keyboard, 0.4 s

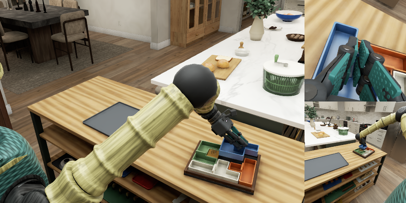R 363 735 966, 69 65 -32, -41 0 -91, 6. Camera 846, -1 47 88, 100 2 0

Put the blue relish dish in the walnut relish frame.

> d1 f19 x6
